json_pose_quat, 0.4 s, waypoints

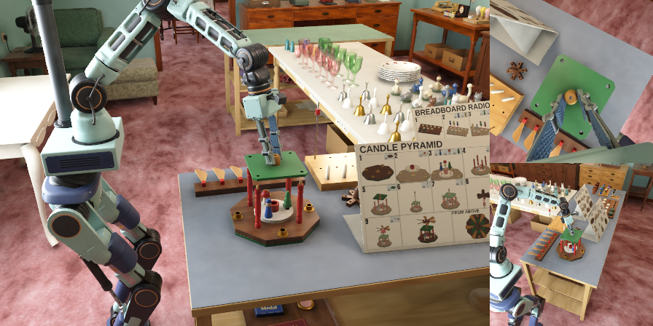R 556 -273 227, 17 -18 -97, -71 -71 1, 29. Base. Camera 290 -1414 794, 14 88 -45, 99 -17 -2
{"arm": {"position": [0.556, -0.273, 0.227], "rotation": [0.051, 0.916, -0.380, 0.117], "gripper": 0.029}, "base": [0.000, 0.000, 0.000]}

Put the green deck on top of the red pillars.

{"arm": {"position": [0.559, -0.265, 0.216], "rotation": [0.049, 0.917, -0.379, 0.116], "gripper": 0.020}}
